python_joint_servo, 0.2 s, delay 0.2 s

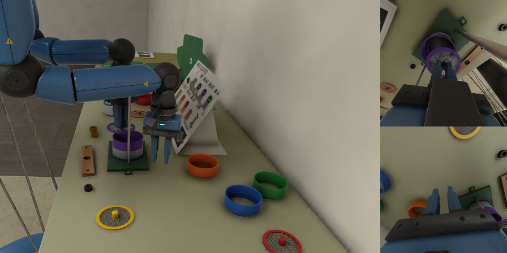R joints 4 -5 100 0 -95 -64, 406 -240 97, 0 0 -100, -87 50 0, 22. L joints -42 2 97 0 -99 -31, 354 -30 121, 0 0 -100, -95 -30 0, 14. Torso joints 791. Base. Camera 104 -940 513, 44 81 -38, 89 -44 9
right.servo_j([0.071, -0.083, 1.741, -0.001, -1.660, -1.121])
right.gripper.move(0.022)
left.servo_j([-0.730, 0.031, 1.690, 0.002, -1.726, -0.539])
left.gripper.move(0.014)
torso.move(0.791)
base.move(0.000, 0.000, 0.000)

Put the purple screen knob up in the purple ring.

right.servo_j([0.072, -0.082, 1.740, -0.001, -1.659, -1.122])
left.servo_j([-0.712, 0.093, 1.574, 0.002, -1.672, -0.584])
left.gripper.move(0.000)
